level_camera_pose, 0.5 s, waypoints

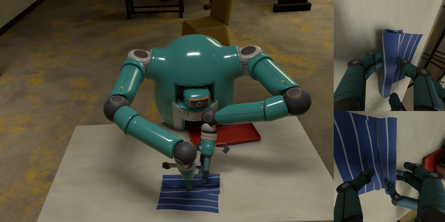R 30 851 819, 6 89 46, 2 -46 89, 64, tips 0 -41 145, 12 39 146, -12 40 146. L 88 887 843, -15 87 -47, -3 -48 -87, 23, tips 0 20 146, 12 -20 147, -12 -20 147. Base. Camera 1721, -3 56 83, 100 6 0
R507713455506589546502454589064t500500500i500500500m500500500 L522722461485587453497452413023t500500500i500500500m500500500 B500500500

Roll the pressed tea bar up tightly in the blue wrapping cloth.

R507712457505599512503488599064 L522722458486598487497486401008t500490496i500508497m500508497
